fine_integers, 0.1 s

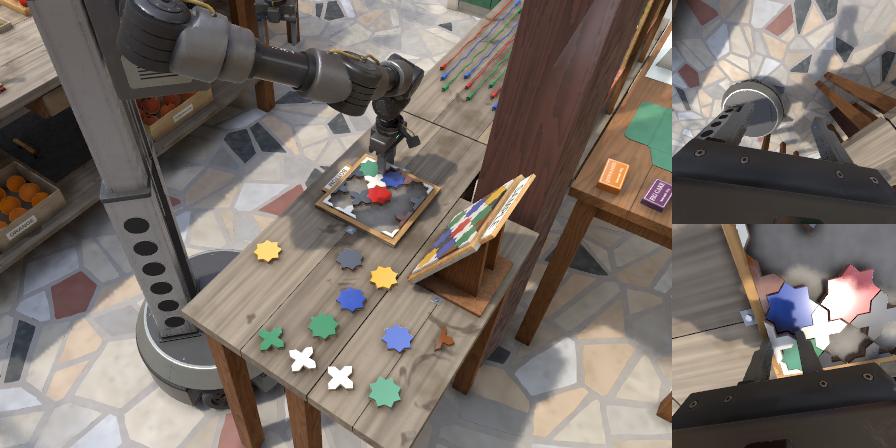R 540 -52 839, 0 0 -100, -72 -69 0, 33. L 319 379 983, 0 0 -100, 95 -30 0, 80. Base. Camera 192 -1136 1879, 13 65 -75, 98 -19 0
53997,-5190,83869,28869,-12344,-12,3257,31887,37899,98333,25339,18550,-93,7970,0,0,0

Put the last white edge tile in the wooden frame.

54011,-5173,83454,28869,-12337,-5,2129,31885,37895,98337,25339,18548,-92,7970,-3,-3,-3
